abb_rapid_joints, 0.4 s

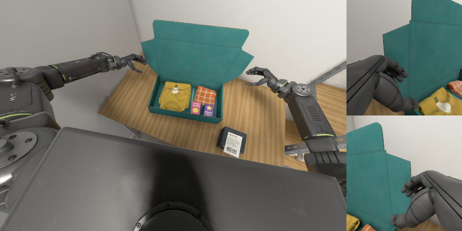R joints 26 50 -26 72 131 -44 -36, 587 -291 1030, 16 81 -57, 92 10 39, 46, tips 12 10 105, 18 69 105, 3 69 105, -10 69 102, -23 70 92. L joints 65 59 -93 70 -2 38 117, 582 269 1009, 2 -75 -66, -92 25 -30, 44, tips 12 -11 105, 18 -68 105, 4 -67 105, -10 -67 102, -24 -70 92. Torso joints 844. Base. Camera 112 11 1490, 40 7 -91, 18 -98 0
T_ROB_R: MoveAbsJ [25.6,49.8,-25.6,72.5,130.9,-44.2,-36.0], vmax, fine, tool0;
T_ROB_R: g_MoveTo 46.1;
T_ROB_R: Set_thumb [12.4,10.1,104.5];
T_ROB_R: Set_index [17.6,68.8,105.3];
T_ROB_R: Set_middle [3.5,68.6,105.1];
T_ROB_R: Set_ring [-10.1,69.3,102.3];
T_ROB_R: Set_little [-23.3,70.3,92.0];
T_ROB_L: MoveAbsJ [65.2,59.2,-93.4,70.2,-1.6,37.6,117.4], vmax, fine, tool0;
T_ROB_L: g_MoveTo 43.5;
T_ROB_L: Set_thumb [12.3,-11.2,104.5];
T_ROB_L: Set_index [17.8,-67.6,105.1];
T_ROB_L: Set_middle [3.6,-67.1,105.4];
T_ROB_L: Set_ring [-10.5,-67.4,101.7];
T_ROB_L: Set_little [-23.6,-69.5,92.0];
Set_torso [843.7];
Set_base [0.0,0.0,0.0];

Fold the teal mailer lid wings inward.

T_ROB_R: MoveAbsJ [27.2,46.7,-24.3,68.4,135.7,-38.8,-23.8], vmax, fine, tool0;
T_ROB_R: g_MoveTo 45.1;
T_ROB_R: Set_thumb [12.4,9.9,104.5];
T_ROB_R: Set_index [17.6,67.8,105.3];
T_ROB_R: Set_middle [3.5,68.5,105.1];
T_ROB_R: Set_ring [-10.1,68.7,102.3];
T_ROB_L: MoveAbsJ [65.5,63.1,-91.6,75.8,6.3,25.5,127.2], vmax, fine, tool0;
T_ROB_L: g_MoveTo 43.4;
T_ROB_L: Set_thumb [12.4,-11.2,104.5];
T_ROB_L: Set_index [17.8,-67.0,105.1];
T_ROB_L: Set_middle [3.6,-66.3,105.4];
T_ROB_L: Set_ring [-10.4,-67.2,101.7];
T_ROB_L: Set_little [-23.5,-69.6,92.0];
Set_base [-0.2,0.1,0.0];
